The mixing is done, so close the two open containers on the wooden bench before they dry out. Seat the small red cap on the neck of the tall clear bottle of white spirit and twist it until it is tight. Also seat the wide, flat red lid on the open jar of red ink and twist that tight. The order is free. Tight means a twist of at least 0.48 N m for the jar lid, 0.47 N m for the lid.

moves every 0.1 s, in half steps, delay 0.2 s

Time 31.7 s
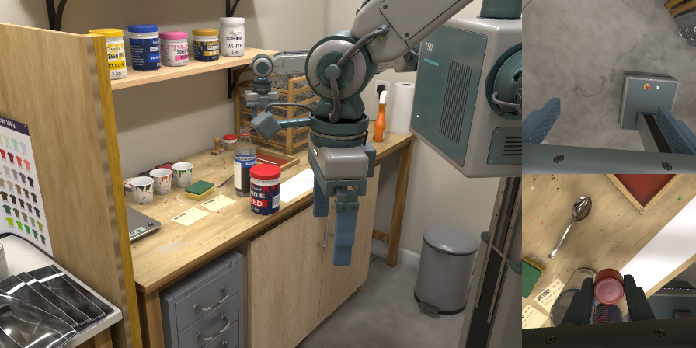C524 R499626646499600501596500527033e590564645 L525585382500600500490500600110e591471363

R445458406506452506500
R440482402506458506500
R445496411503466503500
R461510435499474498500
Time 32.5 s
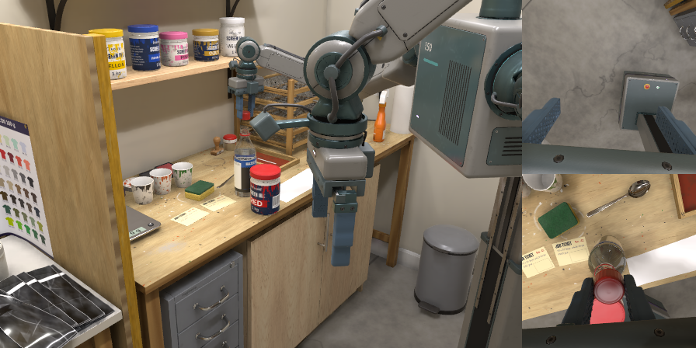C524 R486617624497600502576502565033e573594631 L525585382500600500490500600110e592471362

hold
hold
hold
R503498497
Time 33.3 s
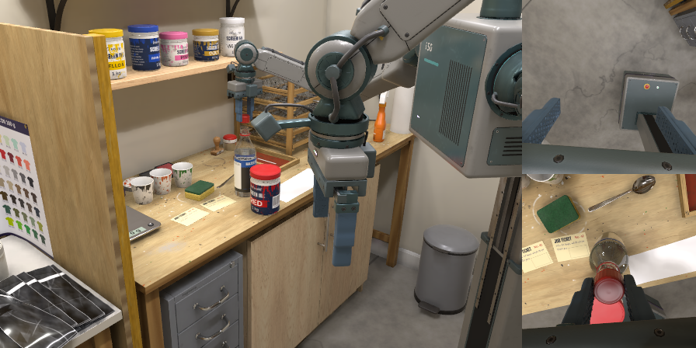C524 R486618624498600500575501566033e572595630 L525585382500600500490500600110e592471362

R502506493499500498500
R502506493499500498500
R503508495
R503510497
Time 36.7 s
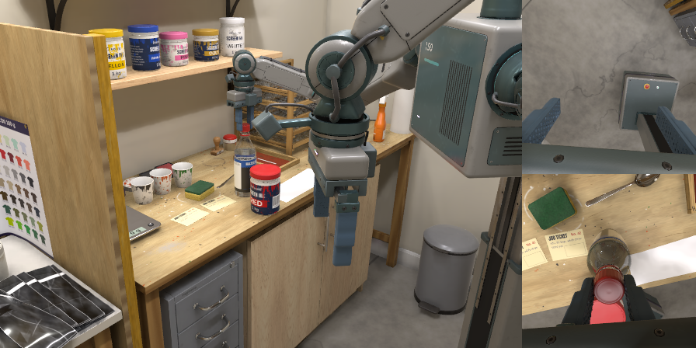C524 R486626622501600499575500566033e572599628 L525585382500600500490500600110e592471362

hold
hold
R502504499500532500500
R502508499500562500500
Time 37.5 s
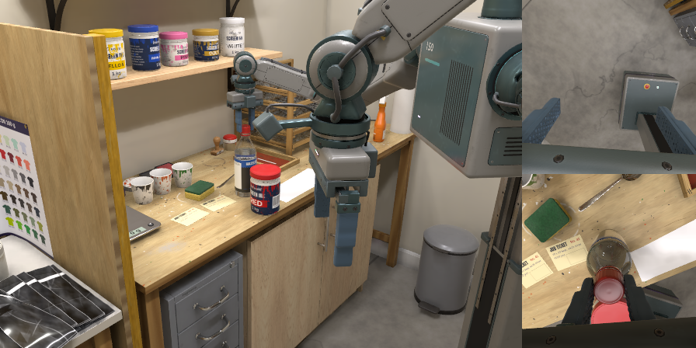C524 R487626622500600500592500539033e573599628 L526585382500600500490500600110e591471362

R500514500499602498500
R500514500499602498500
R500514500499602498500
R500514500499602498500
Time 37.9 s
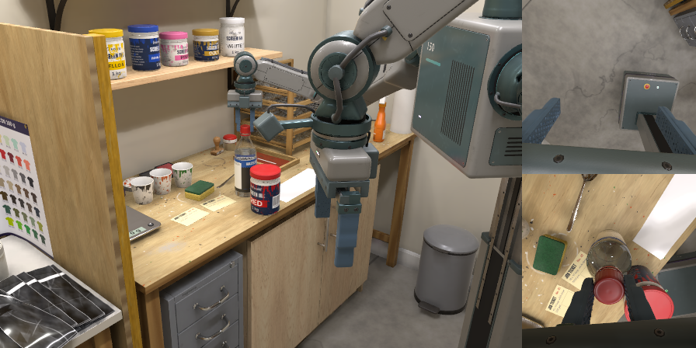C524 R487627622500600500599500484033e572599628 L526585382500600500490500600110e591471363

R500514500499602498500
R500514500499602498500
R500514500499602498500
R500514500500602500500
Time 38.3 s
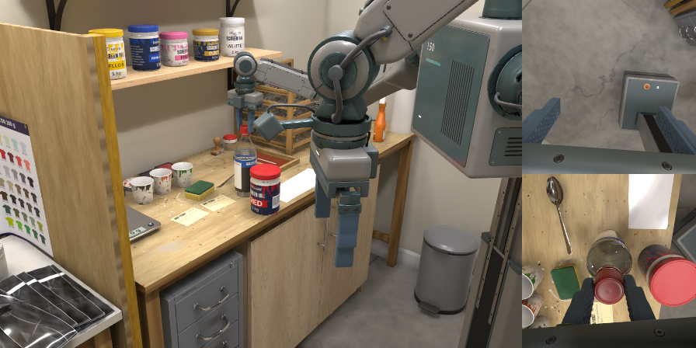C524 R487627622500600500580500440033e572600628 L526585382500600500490500600110e591471363

R500514500498602501500
R500514500498602501500
R500514500497604499500
R500514500499604498500
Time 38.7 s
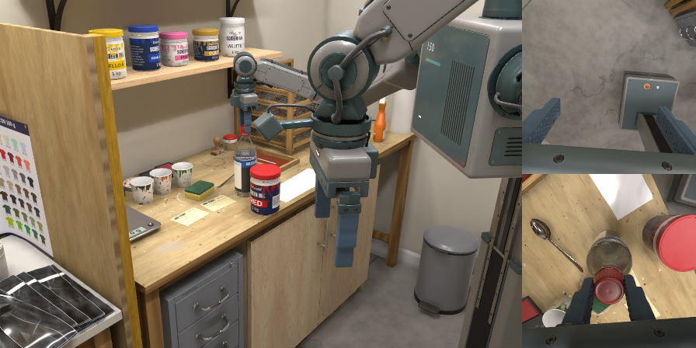C524 R487627622500600500535500406033e572600628 L526585382500600500490500600110e591471363

R500514500499602498500
R500514500500602500500
R500514500498602501500
R500512500498602501500
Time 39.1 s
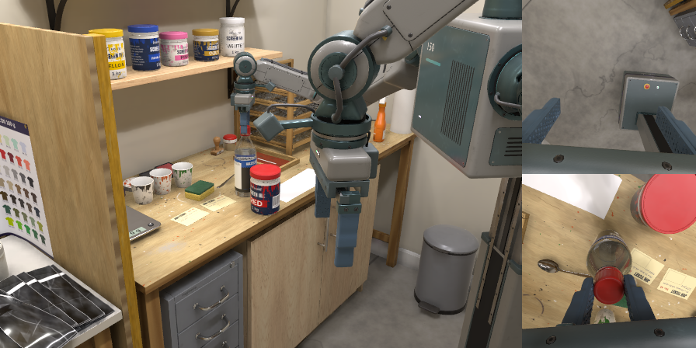C524 R487627622500600500473500404033e572600627 L526585382500600500490500600110e591471363

R500512500498602501500
R500512500499602498500
R500512500500602500500
R500512500498602501500
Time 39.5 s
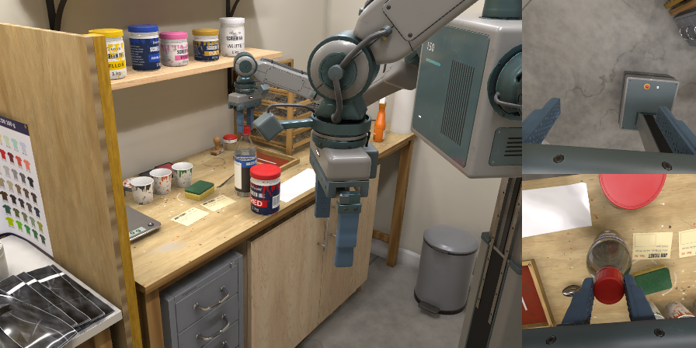C524 R487627622500600500430500428033e572600628 L526585382500600500490500600110e591471363

R500514500498602501500
R500514500498598501500
R500512500500572500500
hold
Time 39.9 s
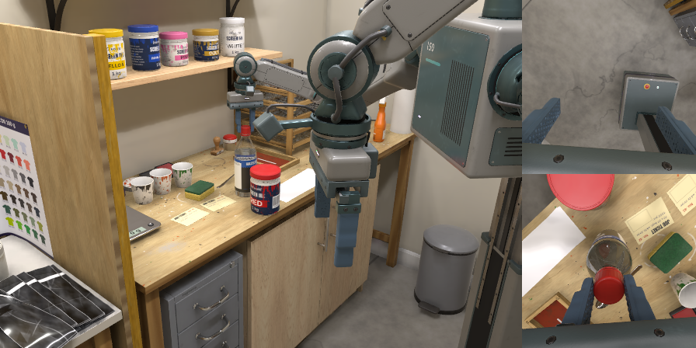C524 R487627622500600500401500483033e572600628 L526585382500600500490500600110e591471363

hold
hold
R500512500
hold
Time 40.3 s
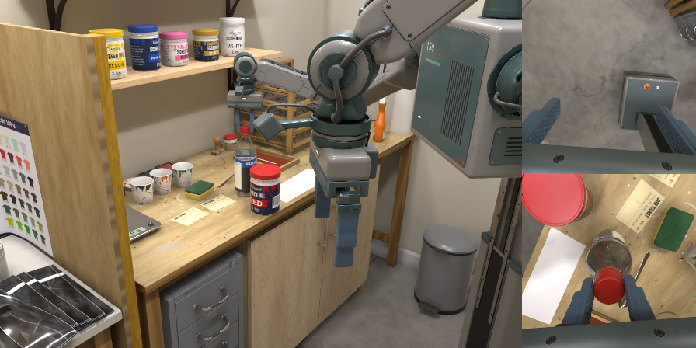C524 R487627622500600500400500507033e572600628 L526585382500600500490500600110e591471363

R500514500 L501496502
Re503502495 L501490502e498492501
Re504496492 L501480502e498482501
Re507490489 L499470503e496470501
Re508486487 L499462503e496462501
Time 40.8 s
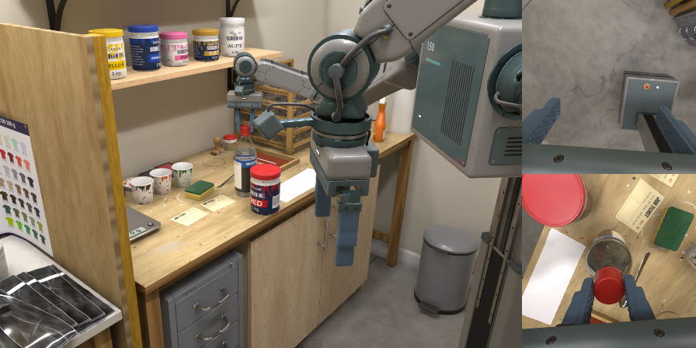C524 R487627622500600500400500507033e573599627 L526584382500600500490500600110e592470363

Re508482487 L499456503e496456501
Re509480484 L499450503e496452501
Re509478484 L499448503e496450501
Re509478482 L499450503e496450501
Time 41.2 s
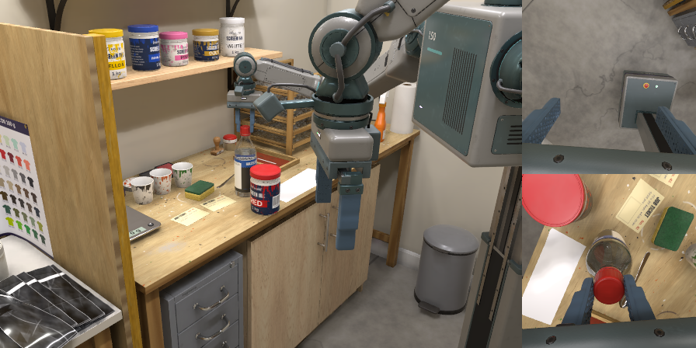C524 R487627622500600500400500507033e573596626 L526578382500600500490500600110e592465363

Re507480483 L499454503e496454501
Re506484485 L499460503e498462501
R500512500e504488488 L501470502e498470501
L501480502
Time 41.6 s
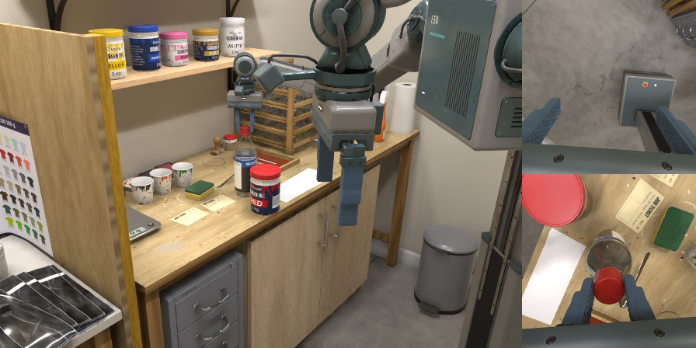C524 R487627622500600500400500507033e575592624 L526570382500600500490500600110e591457363

hold
L499494503
hold
hold
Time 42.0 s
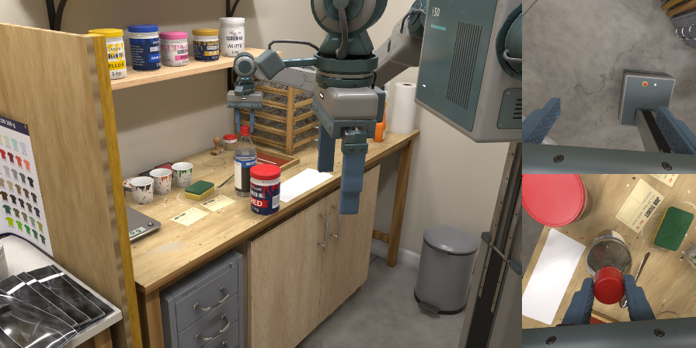C524 R487627622500600500400500507033e575590623 L526567382500600500490500600110e591453362

hold
R500492500 L511504503506498498500
R497472499 L523510501513494496500
R488456483498498501500 L538518500521490493500
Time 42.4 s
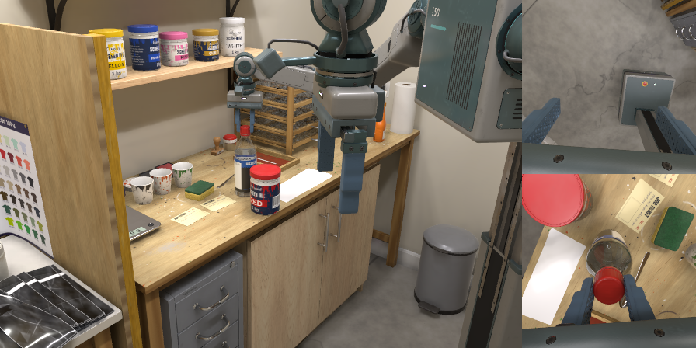C524 R487627622500600500400500507033e575590623 L526567382500600500490500600110e591453363

R475444462501494502500 L547522497528488490500
R459452434501488504500 L552526493531486492500
R446466415502484506500 L547528490534486493500
R435482406501482508500 L536530494532486496500
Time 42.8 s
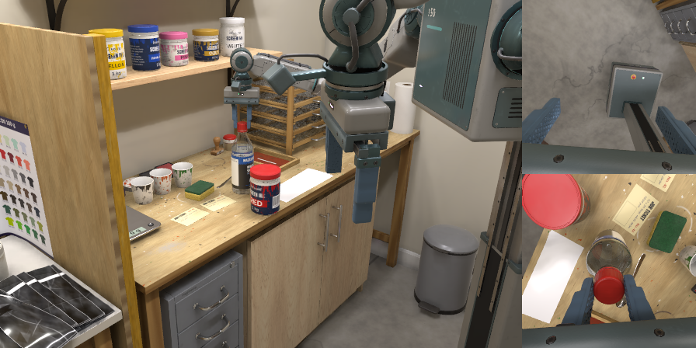C524 R484623620500600500400500506033e573589623 L531570383504599511485489598110e598461352

R430492405501484508500 L525530498533486497500
R430496405501486508500 L513530502532486500500
R432496405501488508500 L507530502532484500500
R437494401501486510500 L502532499530482502500
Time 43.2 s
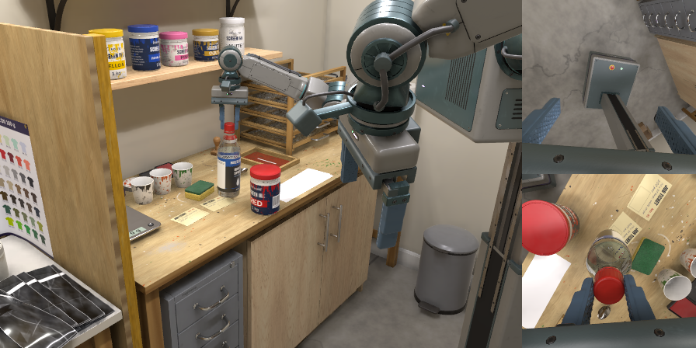C524 R473620605497600500400497497033e561597610 L536575382504595530477472593110e609481336

R442492397501486510500 L496534495528482503500
R447492393501484508500 L489538491528480503500
R449490393499482509500 L482540489528478503500e533668480
R453492391498482507500 L475542494529476505500e526702489
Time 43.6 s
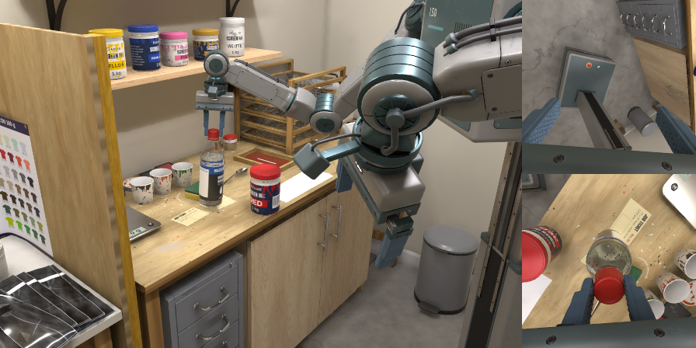C524 R463620590492600500401492489033e551603594 L535580382499589546469456584110e618507326

R455494391497482505500 L466546501529476505500e521710506
R461492389497482505500 L461548504528474503500
R467494389497482503500 L456554506528472501500
R473492387497482503500 L448556509528470501500
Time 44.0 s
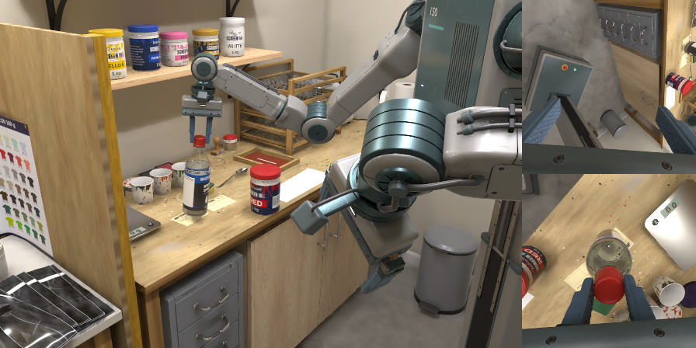C524 R454620569489599499403489478033e541605574 L529589381489579561458441569110e623543324

R476492386497482503500 L442560511529468499500
R482492384497482503500 L437564513530466496500
R488492384496480501500 L432570518530466494500
R495492384496480501500 L426574525531466492500
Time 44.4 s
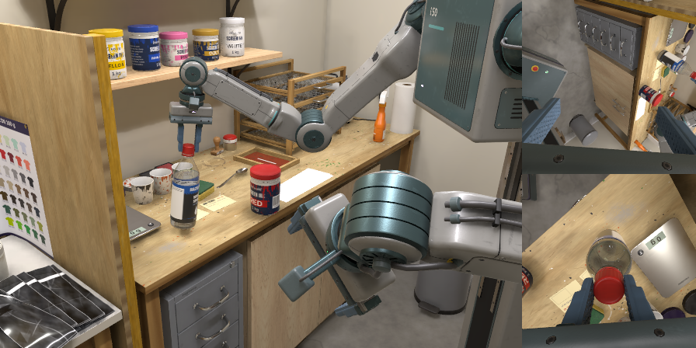C524 R449620551488599496406487469033e537606558 L519599382479568570447432551110e621570331

R499490384496478501500 L422580532530466490500
R506488384497478503500 L417584542531466485500
R510486385497476503500 L414588552532466483500
R518488384497476503500 L412592565533468478500
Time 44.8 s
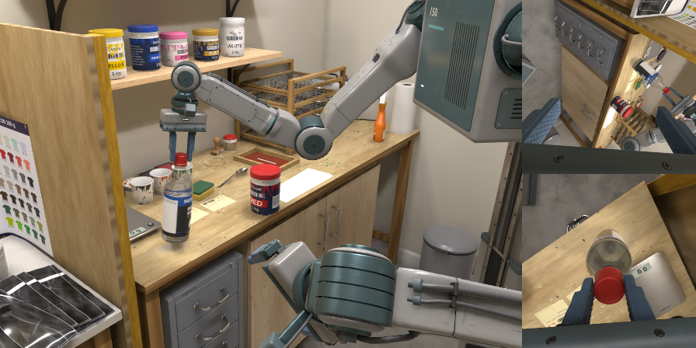C524 R448619532489599493410487458033e535606543 L506612386468557576436428527110e614594346

R523488385497474503500 L412594576534468476500
R530496387496470501500 L412594589533470472500
R535506389497466499500 L415592600530472471500
R538526401500462494500 L419588611528476470500
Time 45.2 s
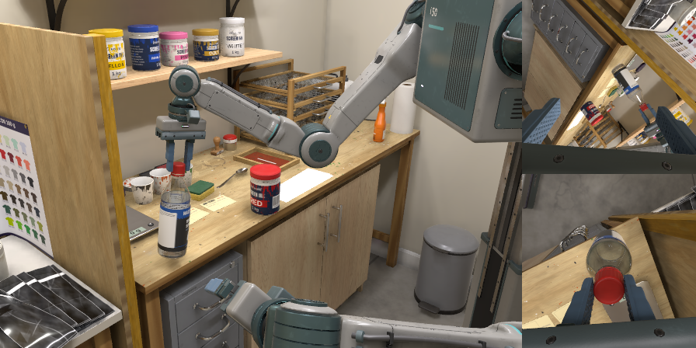C524 R451619513489599491417485445033e537606528 L491627396461546580424435501110e602612366

R540546413501458491500 L427584622528480470500
R536558437503458489500 L432578630525484468500
R528564459501462491500 L438574637525486468500
R518554479500472494500 L445566643521488468500
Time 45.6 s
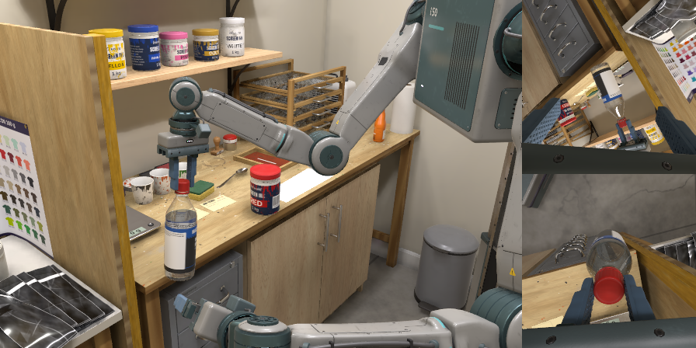C524 R456624499494599490429488431033e541606519 L480640412459540582416448484110e593620382

R511540490499482496500 L451560649519490468500
R507522496499490498500 L458554653516494467500
L465548655516496467500
L473542659514498468500
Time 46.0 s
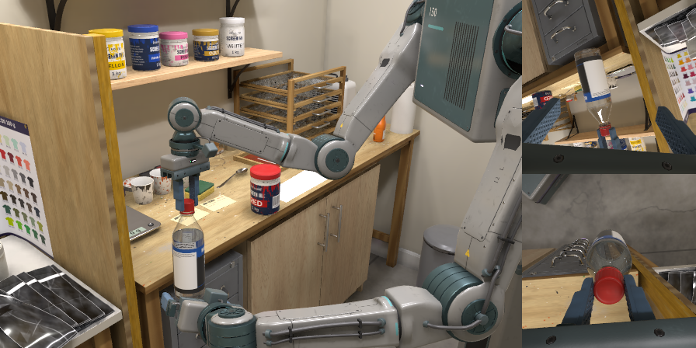C524 R458633495500599490440492420033e544607515 L470652435460537584410466472110e583624402

L479536659513498470500
L486528646510500473500
L494520627507502477500
L499512597504502482500
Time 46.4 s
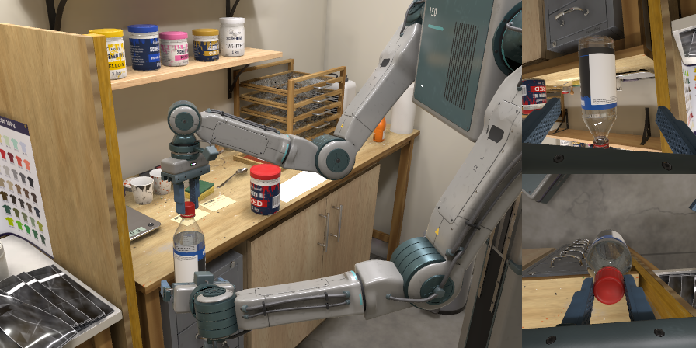C524 R459635494500600490441492419033e544607515 L465660463467536587406488469110e572622423

L501508571504502488500
L504504543502500493500
L503500520
hold
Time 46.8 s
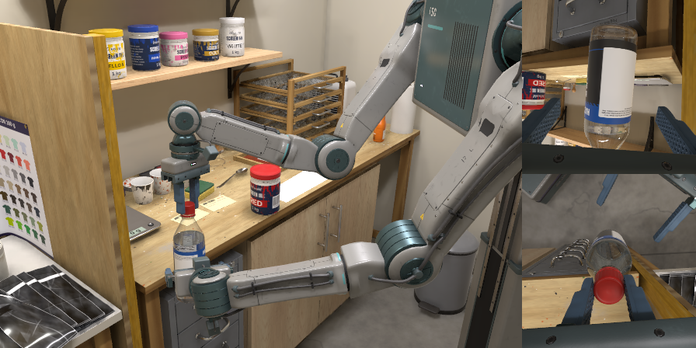C524 R459635495500599490441492419033e544607515 L464662476471537588405496470110e569621430

hold
hold
hold
hold
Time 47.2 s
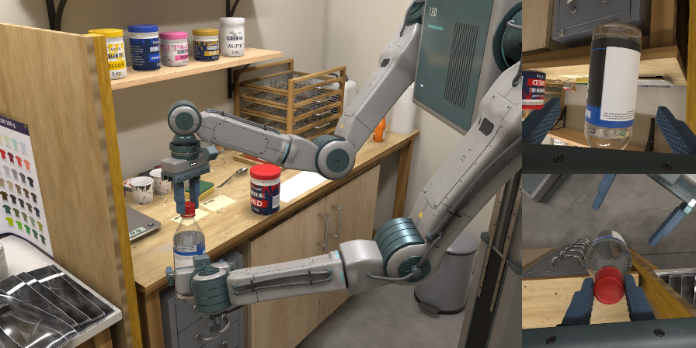C524 R459635495500600490441492419033e544607515 L464662478471537588405497470110e569621432

L504492501
L506492500
hold
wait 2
L492506526
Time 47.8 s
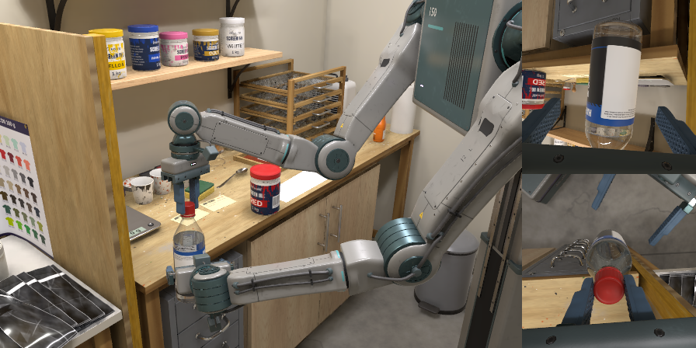C524 R459635495500600490441492419033e544607515 L464662478471537588405497470110e569621432

L482516554
L472526581
L470530592
L474528585500500500500
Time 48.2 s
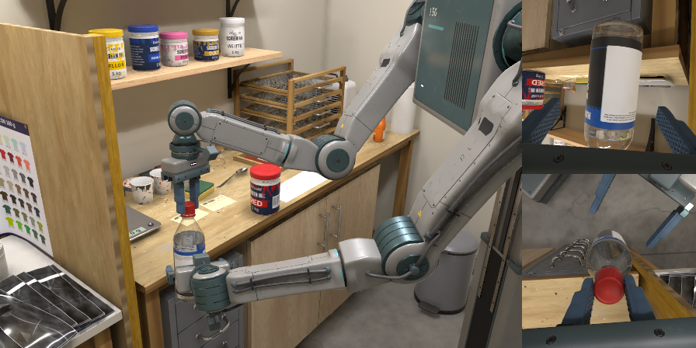C524 R459635494500600490441492419033e544607515 L463663480471537588405497470110e568620434

L479520570
L487512544
L494504525
L499500511500500500500
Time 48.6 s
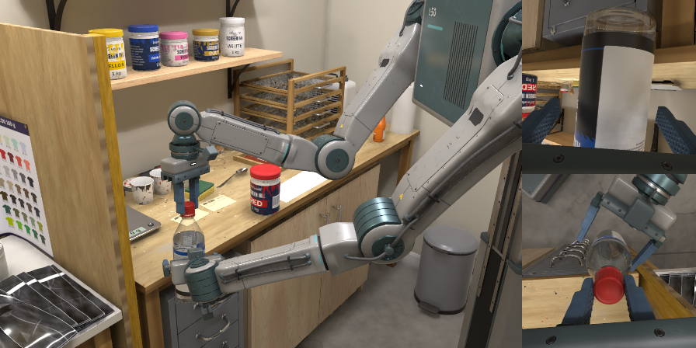C524 R459635495500599490441492419033e544607515 L457668495471536588405497470110e557612441

hold
hold
L504496499500500500460
L504496499500500500460
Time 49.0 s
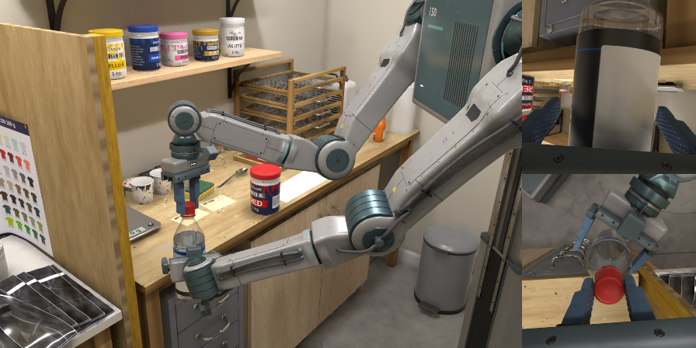C524 R459635495500600490441492419033e544607515 L457669497471536589405497470110e555611441

L504496499500500500460
hold
hold
L504496501500500500468
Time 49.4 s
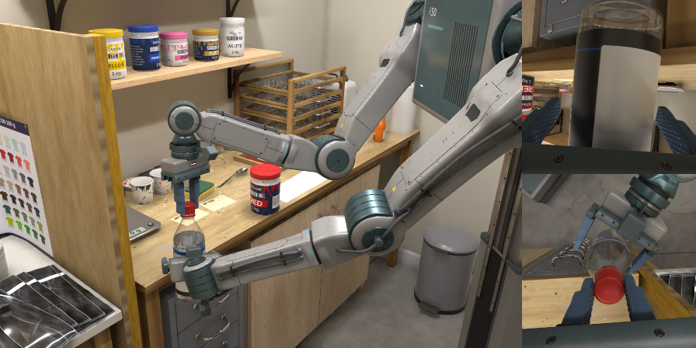C524 R459635495500600490441492419033e544607515 L457669497471536589405498470102e555611441

L504494501
hold
hold
hold
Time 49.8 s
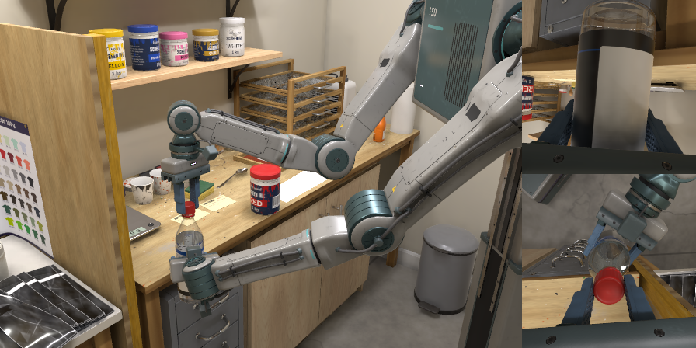C524 R459635495501600490441493419033e544607515 L457669497471536588405498470066e555611441

R503494501499528498500
R503494501499552496500 L504496501500500500493
R502494499501564496500 L504496501501500502504
R502494499501560496500
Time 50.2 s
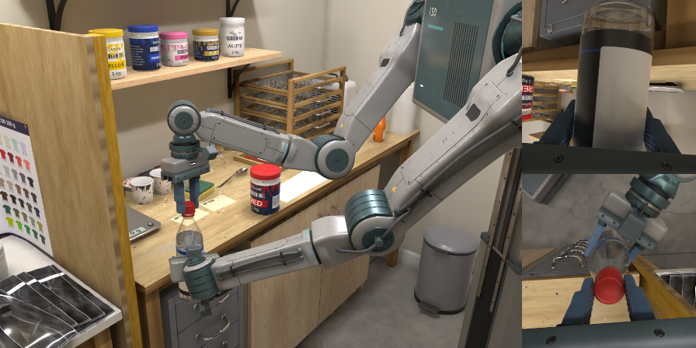C524 R459635495501600490436493423033e544607515 L457669497471537589405498470065e555611441

R502494499499552498500
R502492499499548498500
R502492499499546498500 L504494499498500501504
R502492499499546498500
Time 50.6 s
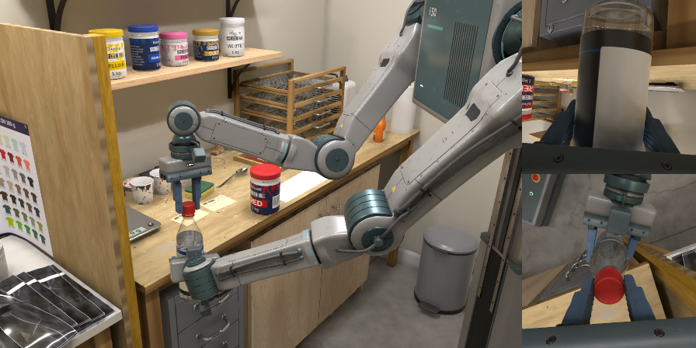C524 R459635495501600491416496445033e544607515 L457669498471536589405498470064e555611441

R500494500499546498500
R500494500499546498500 L502496499
R500494500499536498500
hold
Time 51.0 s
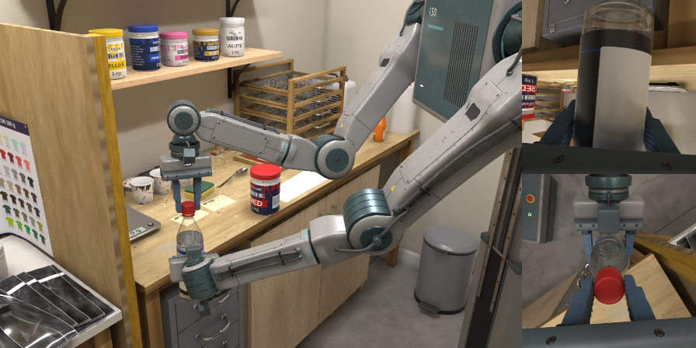C524 R459634495501600490405498469033e544607515 L457669497473537589404498472064e554610441

L502496499
R503494501
hold
hold
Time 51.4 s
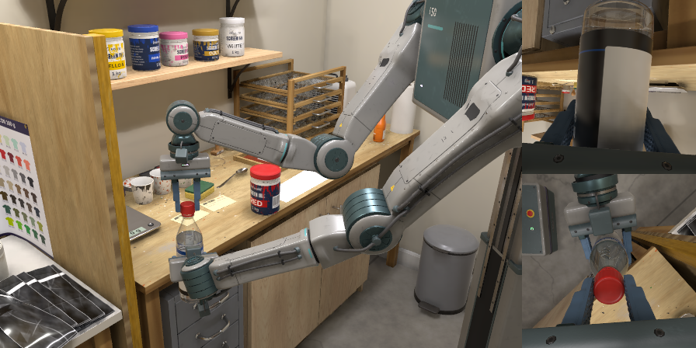C524 R459635495502600490402500480033e543607515 L457669498473537589404498471064e554610441

hold
hold
R503494501501512502500
R503494501501522502500
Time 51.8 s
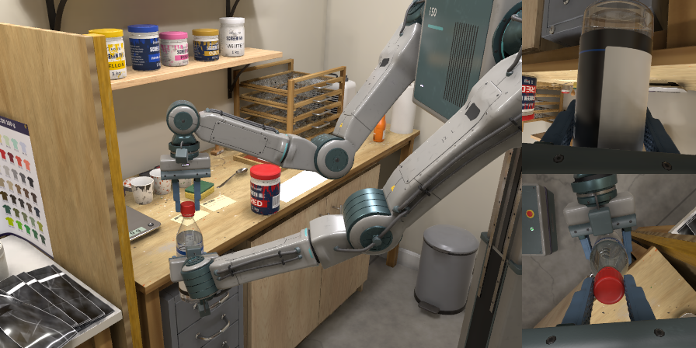C524 R459635495501600490402499480033e544607515 L457669498472537589404498471064e554610441

R503494501500530500500
R503494501500532500500
R502494499
hold
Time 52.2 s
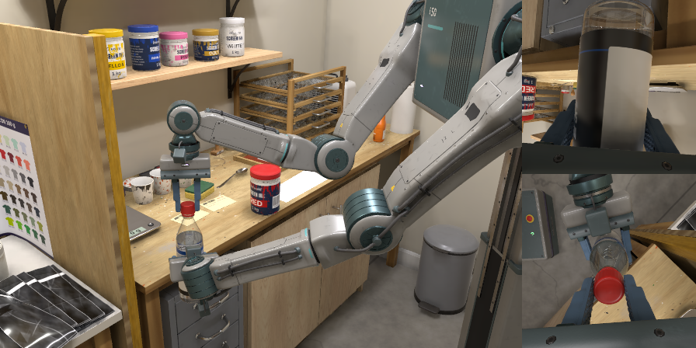C524 R459635495501600490400500490033e544607515 L457669498472537589404497471063e555610441

hold
hold
hold
R502494499501518502500
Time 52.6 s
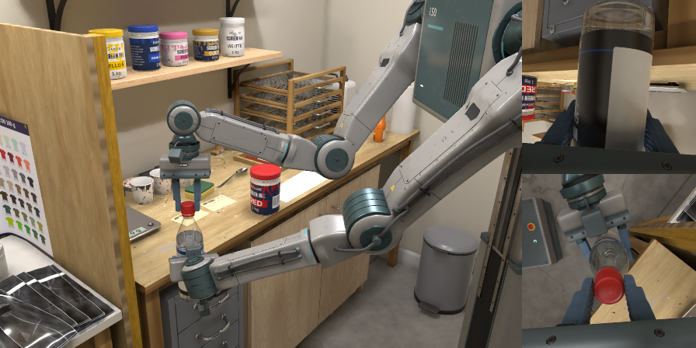C524 R459635495501600490400501496033e544607515 L457669498473537589404498472063e554610441

R503494501500530500500
R500494500500530500500
R500494500
R504494501500498500500 L504496499500500500500
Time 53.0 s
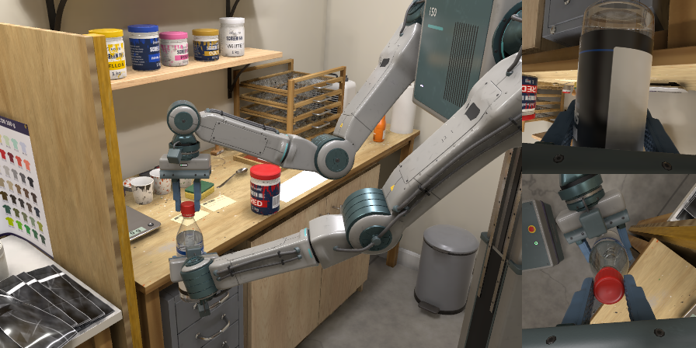C524 R459634495501600490400502503033e544607515 L457669498473537589404498472063e554610441

R504494501
hold
L506496500
hold
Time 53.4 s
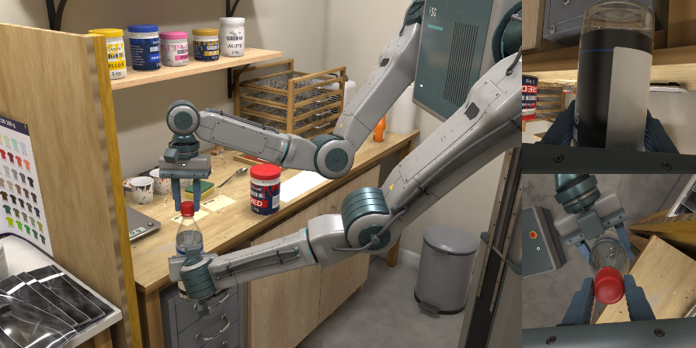C524 R459634495501599490400502506033e544607515 L457669498473537589404498472063e554610441

L504494501500502500540
L504494499500502500540
L504494499500502500540
L504494499500502500540
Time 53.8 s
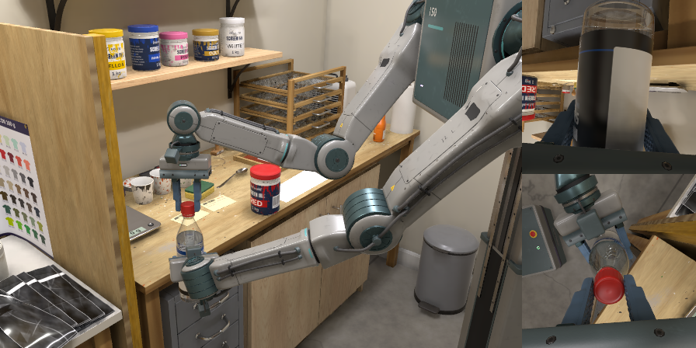C524 R459635495501599490400502505033e544607515 L457669498473537589404498472062e554610441

L504494501500502500540
L504496501500502500532
L504496501500500500500
hold
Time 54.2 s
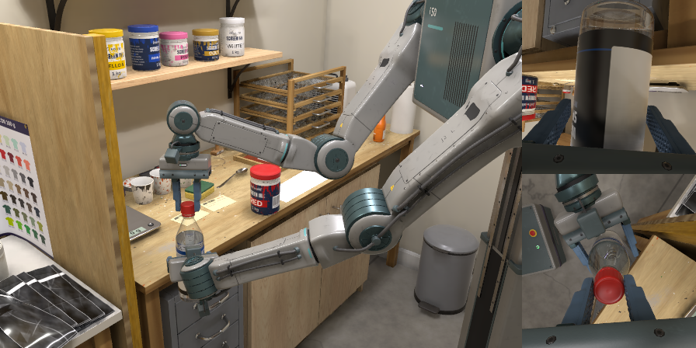C524 R459635495501600490400502504033e544607515 L457669498473537589404498472103e554610441

hold
hold
L506494498
R503480501499506503500 L513484470
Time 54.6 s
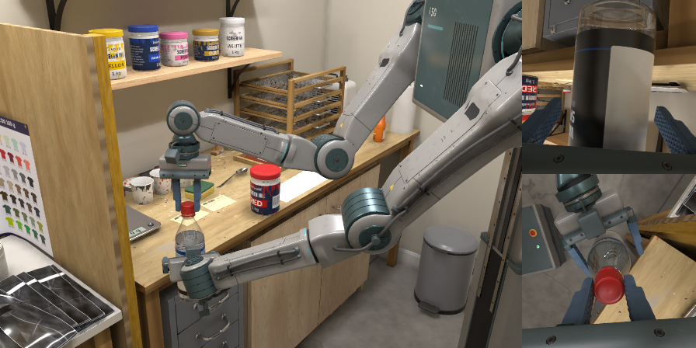C524 R459635495502600490400502504033e544607515 L457669498473537589404498472107e554610441

R502464506497514503500 L523470435
R496440518496528508500 L532456401
R487422536496542512500 L539448384
R477420569496552514500 L538450388
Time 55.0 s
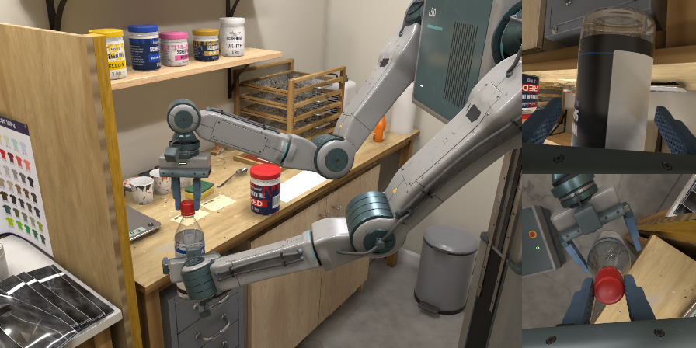C524 R459632495500599490400501508033e544607516 L458667492473537589404498472107e560615438

R470434601496554514500 L535454402
R469458628497552511500 L525464424
R472476642500546506500 L520472445
R480488648501540504500 L512482466
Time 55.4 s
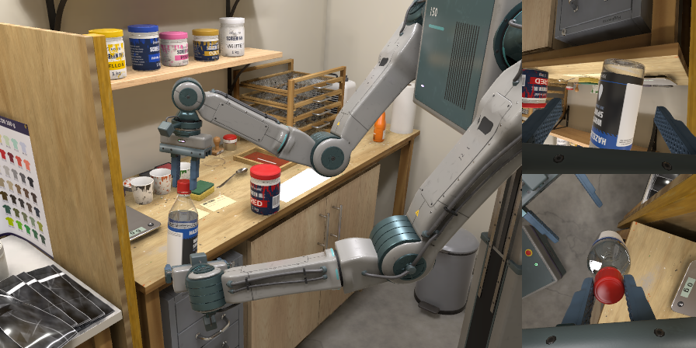C524 R456622504492599489405495532033e541607521 L464660476473537589404498472107e567620431

R488494647503534501500
R496496647503530501500
R505496648503528501500
R514494647504526501500
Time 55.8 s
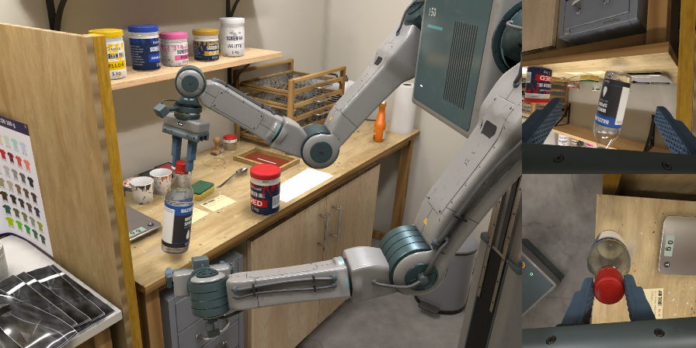C524 R451620530487599492417493555033e538608544 L466657469473537589404498472107e570621426

R520494647504524501500
R530492646504524499500
R536492644504522499500
R543492642503522497500 L504496499
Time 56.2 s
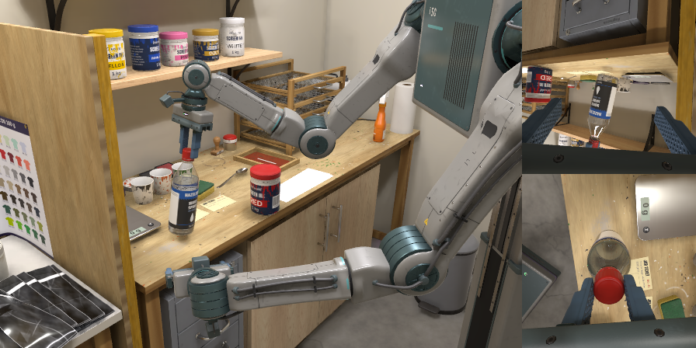C524 R452621554486599496426492566033e541608564 L466657469473537589404498472107e570621426

R551492639503522497500
R558492637504520492500
R563492633504520492500
R568492629503518491500
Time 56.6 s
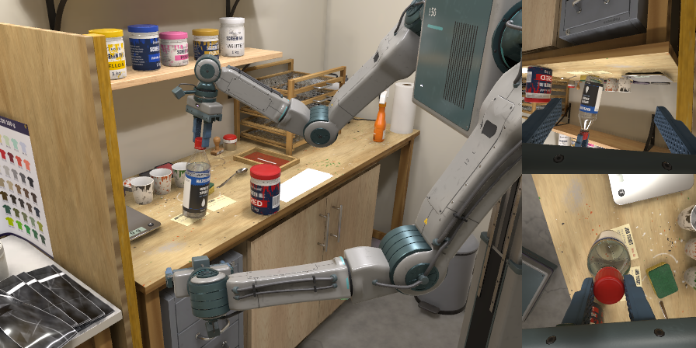C524 R458621574487599498433493574033e546607579 L466657469473537589404498472107e570621426

R576492626501516489500
R581492623501514489500
R585492621499512490500
R582492612499514490500
